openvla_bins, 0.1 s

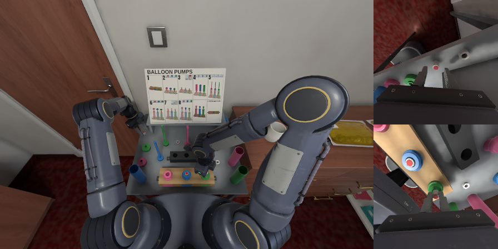R 93 229 642, 15 69 71, 49 -68 55, 16. L -287 42 875, 30 72 62, 49 -68 55, 42. Base. Camera 744, 0 -63 -78

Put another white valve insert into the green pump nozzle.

128 130 131 128 128 128 1 128 129 129 128 128 128 98 128 128 128
